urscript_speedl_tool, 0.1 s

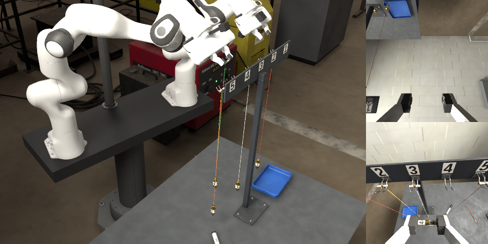R 144 609 1243, 68 53 -51, -63 7 -77, 29. L 352 694 1660, 61 62 -49, 63 0 78, 46. Camera 1259, 0 57 82, 100 -1 0

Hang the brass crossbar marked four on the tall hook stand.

speedl(in_tool([0.057, 0.165, 0.079, -0.05, -0.13, -0.20]), a=5) # right
rq_move(254) # right
speedl(in_tool([0.000, -0.002, 0.000, 0.00, 0.00, 0.00]), a=5) # left
rq_move(109) # left
